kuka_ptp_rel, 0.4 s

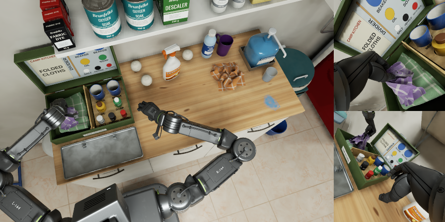R joints 81 76 -74 135 62 -46 37, 470 -177 1074, 30 19 -94, 79 50 35, 53, tips 12 6 104, 18 72 106, 4 72 105, -10 72 102, -23 72 92. L joints 103 44 -100 100 61 -69 60, 607 182 1048, 7 11 -99, -100 3 -6, 0, tips 11 -31 106, 18 -43 106, 1 -43 107, -11 -38 102, -23 -40 92. Torso joints 720. Base. Camera 78 -159 2077, 35 -11 -93, -29 -96 1

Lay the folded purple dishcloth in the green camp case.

L: PTP_REL {A1 -3.12, A2 -2.88, A3 1.17, A4 -9.18, A5 6.40, A6 3.07, A7 -6.96}
